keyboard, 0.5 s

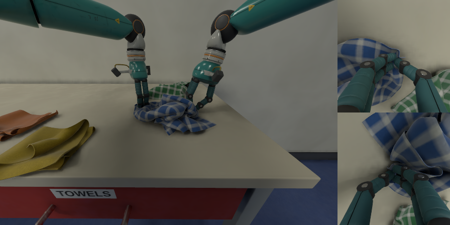R 91 154 365, -25 97 -2, -96 -25 -10, 0, tips 0 -7 147, 12 5 148, -12 3 148. L -104 156 407, 2 100 -4, -44 5 90, 0, tips 0 9 146, 12 -3 147, -12 -6 148. Base. Head 0 26. Camera 975, 0 44 90, 100 0 0

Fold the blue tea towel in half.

R> d2 r38 i4 q13 l4 L> r37 s6 i2 e3 j1
